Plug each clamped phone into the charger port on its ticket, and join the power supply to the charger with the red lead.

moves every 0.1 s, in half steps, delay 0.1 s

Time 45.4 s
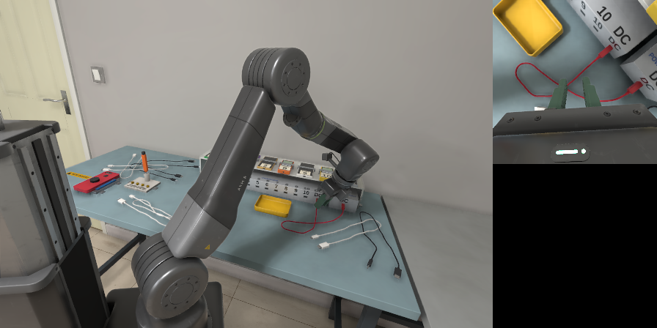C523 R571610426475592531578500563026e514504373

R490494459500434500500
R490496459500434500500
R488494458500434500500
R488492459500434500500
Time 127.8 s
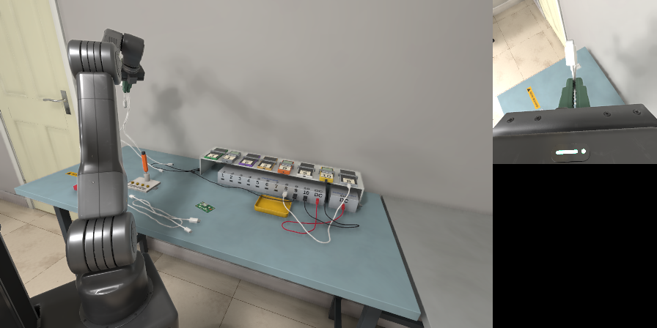C523 R366537530455577545571500571003e407504412

R465540484493474492500
R459544478494468490500
R458550478494466490500
R458550478494464490500
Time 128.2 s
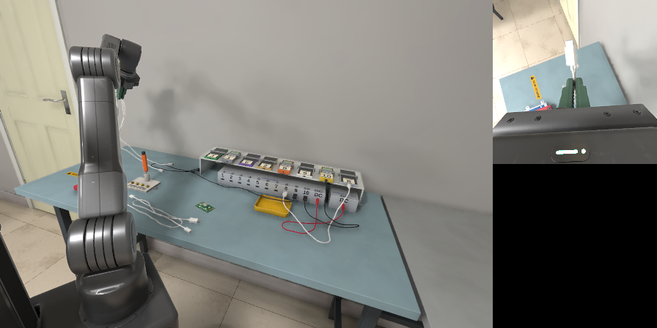C523 R358545527452582532556500583003e404508417

R455550478495464488500
R455550478495466488500
R457550475497466489500
R459548474497464489500
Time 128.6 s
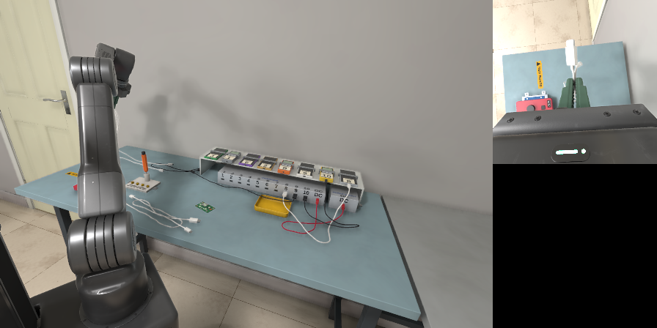C523 R349556523453587517533499595003e398514422

R460548472497464489500
R460550470498466490500
R462550464498466490500
R465548459500464491500
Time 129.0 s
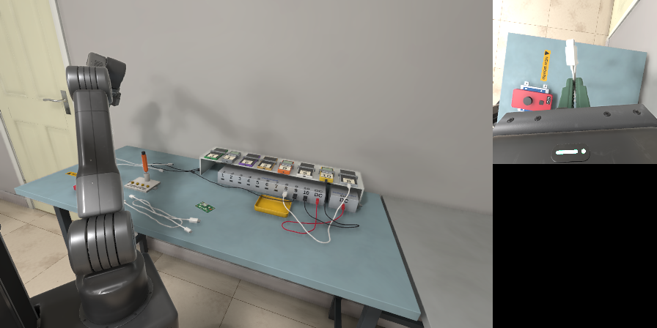C523 R340567517458591504507499600003e392520426

R466548457500464491500
R468546454502464492500
R470548450502464492500
R472546447501464494500
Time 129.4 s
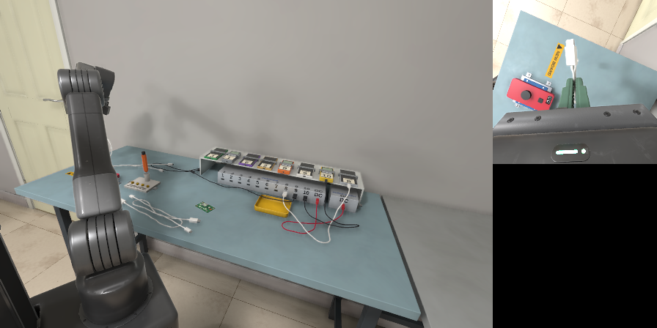C523 R332578508465593494481499598003e386522425

R473546445501464494500
R474546446503464495500
R474548443503464495500
R474548443503464495500
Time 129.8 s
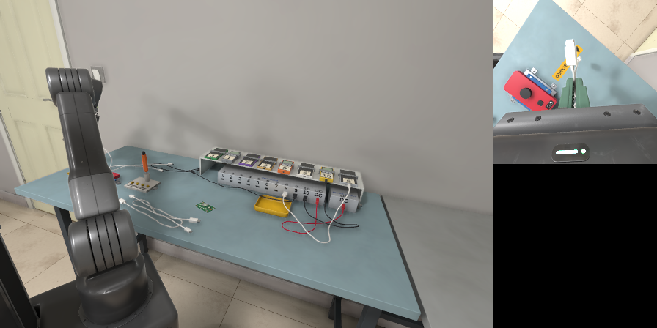C523 R326588497472595487455499589003e382521421

R473548445503464495500
R475548448503464495500
R480552456502468496500
R488554467502472496500
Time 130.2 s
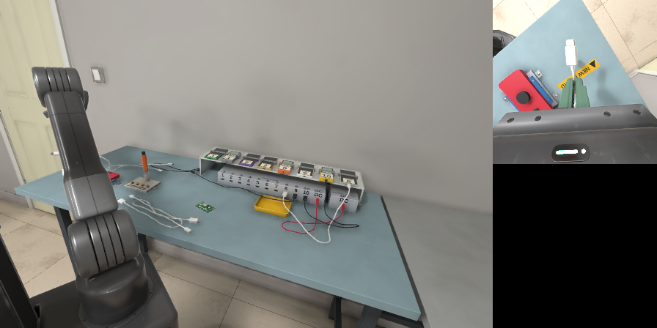C523 R319599486480596483433500574003e376521417

R495554484503480499500
R502552496500488500500
R509544505500492500500
R511540510
